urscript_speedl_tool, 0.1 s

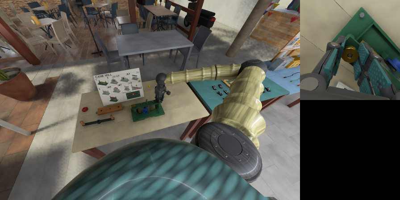R 83 706 579, 0 100 0, -74 0 -67, 27. Base. Head -33 51. Camera 843, 0 78 63, 100 0 0

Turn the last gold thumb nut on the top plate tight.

speedl(in_tool([0.004, 0.004, -0.001, -0.01, 0.00, 0.68]), a=5)
rq_move(255)
set_base([0.000, 0.000, 0.00])
set_head([0.00, 0.00])
